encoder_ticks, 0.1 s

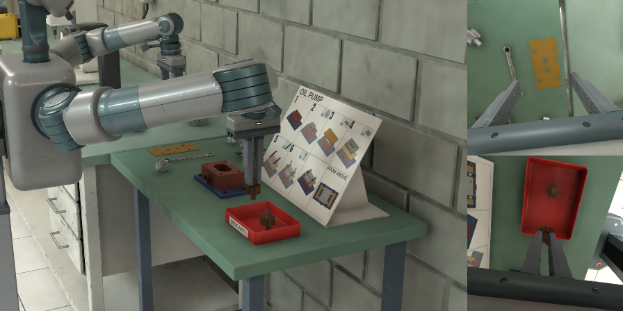R joints 114 49 -112 119 -78 79 -26, 520 -250 114, 0 1 -100, -100 -4 0, 12. L joints 91 63 -75 109 96 -105 -131, 539 391 157, 0 0 -100, -3 100 0, 96. Torso joints 648. Camera -258 -1834 756, 40 86 -31, 91 -42 0
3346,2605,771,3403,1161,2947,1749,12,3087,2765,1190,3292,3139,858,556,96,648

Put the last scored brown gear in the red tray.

3341,2643,755,3408,1141,2949,1719,0,3087,2765,1190,3291,3139,858,554,96,648
